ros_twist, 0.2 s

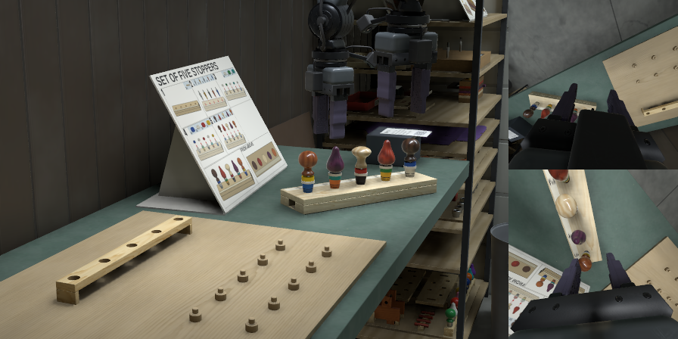R 505 -15 159, 0 0 -100, -60 80 0, 49. L 367 162 234, 2 -2 -100, 76 65 0, 58. Base. Camera 370 1478 439, 18 -96 -23, -98 -18 -1

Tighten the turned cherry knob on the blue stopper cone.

right_twist: {linear: {x: 0.014, y: -0.002, z: -0.005}, angular: {x: 0.00, y: 0.00, z: 1.81}}
right_gripper: {position: 0.046}
left_twist: {linear: {x: 0.026, y: -0.034, z: 0.012}, angular: {x: -0.25, y: -0.22, z: 0.93}}
left_gripper: {position: 0.043}
cmd_vel: {linear: {x: 0.000, y: 0.000}, angular: {z: 0.00}}
